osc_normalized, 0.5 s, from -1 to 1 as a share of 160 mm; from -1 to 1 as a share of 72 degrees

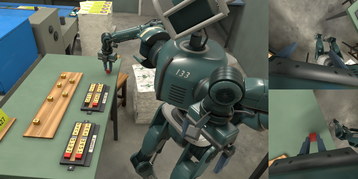R 113 -580 917, 0 0 -100, -66 75 0, 23. L 223 273 1193, 0 0 -100, 0 -100 0, 110. Base. Camera 548 459 1639, -41 -67 -62, -87 50 4

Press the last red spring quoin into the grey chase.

[0.334, 0.346, 0.264, -0.014, -0.013, 0.050, 0.73, 0.000, 0.000, 0.000, 0.000, 0.000, 0.000, -1.00, 0.000, 0.000, 0.000]
